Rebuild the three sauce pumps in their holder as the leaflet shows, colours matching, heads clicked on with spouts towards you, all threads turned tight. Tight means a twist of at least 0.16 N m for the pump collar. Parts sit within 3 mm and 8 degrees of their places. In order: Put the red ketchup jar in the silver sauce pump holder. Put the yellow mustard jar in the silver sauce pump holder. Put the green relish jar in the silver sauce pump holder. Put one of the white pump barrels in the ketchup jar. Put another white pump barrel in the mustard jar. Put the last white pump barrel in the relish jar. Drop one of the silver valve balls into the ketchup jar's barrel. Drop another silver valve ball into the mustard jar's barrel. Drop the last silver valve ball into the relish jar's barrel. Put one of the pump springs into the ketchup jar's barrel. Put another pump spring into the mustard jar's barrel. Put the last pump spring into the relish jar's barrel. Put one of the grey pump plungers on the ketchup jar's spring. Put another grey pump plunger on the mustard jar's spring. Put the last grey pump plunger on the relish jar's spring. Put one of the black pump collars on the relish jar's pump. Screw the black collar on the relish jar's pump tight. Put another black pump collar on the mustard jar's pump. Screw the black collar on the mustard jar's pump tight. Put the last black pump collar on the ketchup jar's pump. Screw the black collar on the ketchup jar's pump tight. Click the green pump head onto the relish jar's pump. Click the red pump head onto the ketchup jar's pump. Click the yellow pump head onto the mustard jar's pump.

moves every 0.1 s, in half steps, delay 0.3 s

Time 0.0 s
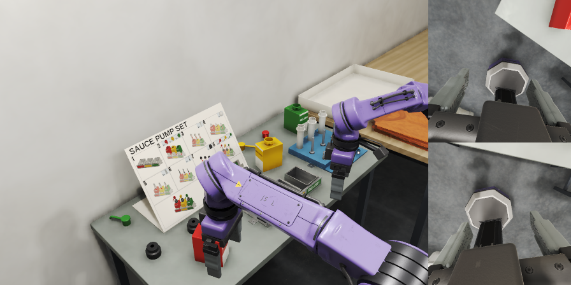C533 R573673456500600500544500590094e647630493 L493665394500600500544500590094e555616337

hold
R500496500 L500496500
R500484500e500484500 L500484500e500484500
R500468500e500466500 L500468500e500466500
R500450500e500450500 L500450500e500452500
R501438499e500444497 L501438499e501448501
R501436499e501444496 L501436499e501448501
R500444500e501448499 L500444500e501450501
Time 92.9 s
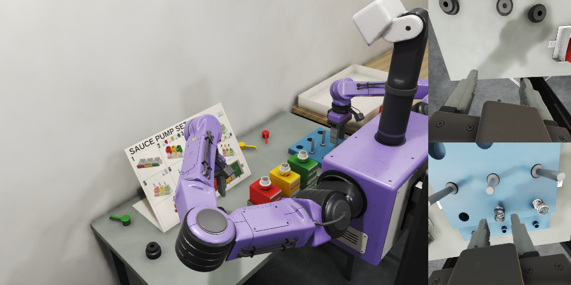C533 R606713573500600500574500567036e685651544 L484678455500600500588500548068e486626372

R499544501
R499536501
R500520500
hold
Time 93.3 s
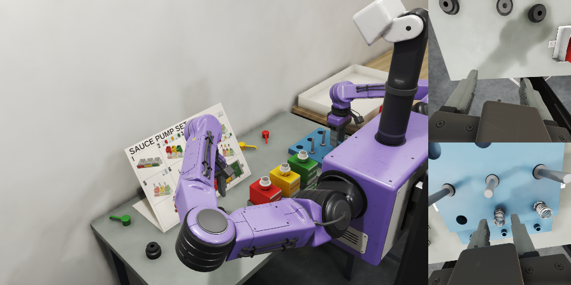C533 R606718573500600499574500567036e684650545 L484678456500600500588500548068e486626372

hold
R500500500501500501479
hold
hold
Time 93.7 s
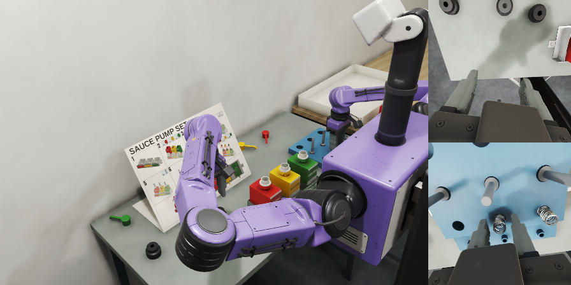C533 R606720573500600500574500567036e684650545 L484678456500600500588500548068e486626372

hold
R500496500
R499472499500500500495
R496444496
R483418483
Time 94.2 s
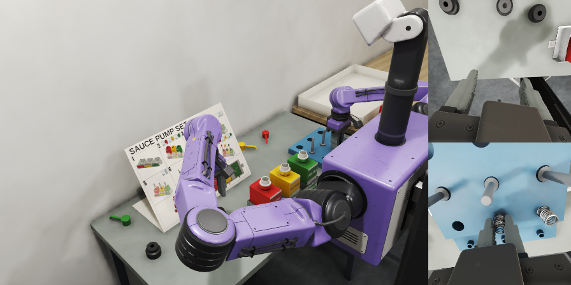C533 R606720573500600500574500567018e684651545 L484678456500600500588500548068e486626372

R468404466
R449406449
R436416437
R427428429499500499500
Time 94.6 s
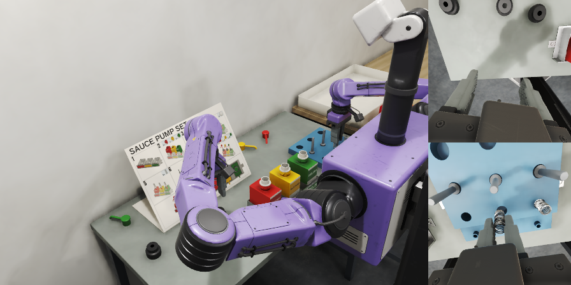C533 R605710571499600501574500567018e685651544 L484677456500600500588500548068e486626372

R422436425
R419442420
R417446418
R416450417
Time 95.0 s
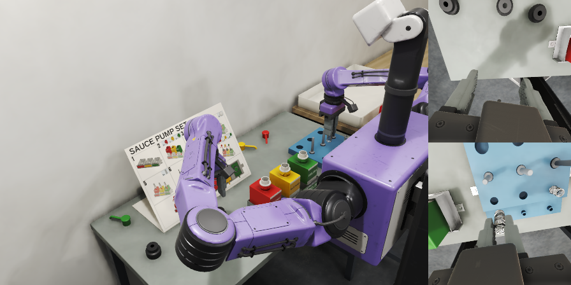C533 R591694559500600501574499567018e675639551 L484678456500600500588500548068e486626372

R415454416e404426514
R412462413e398432509
R410472412e391438502
R409482410e386442495
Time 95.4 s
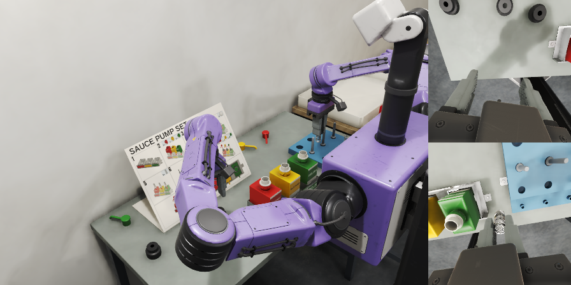C533 R579686546501600501574499567018e664628555 L484678456500600500588500548068e486626372

R407492412e383450487
R407500412e380460481
R410508414e384472477
R425514425e402482477
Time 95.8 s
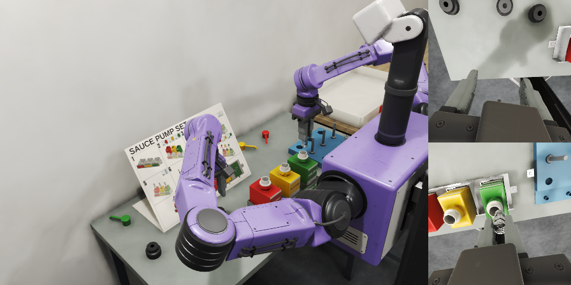C533 R561681529501600501574499567018e639613555 L484678456500600500588500548068e486626372

R443514444e427492480
R467510468
hold
hold
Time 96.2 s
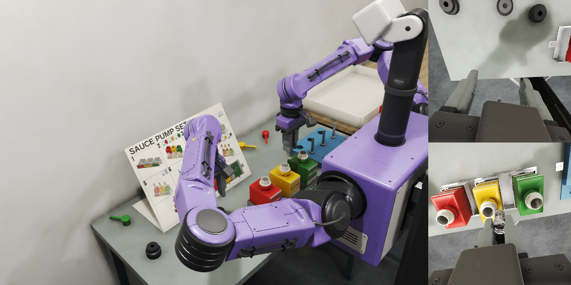C533 R548682516501600501574499567018e624609551 L484678455500600500588500548068e486626372

hold
hold
R499508499
R500518500
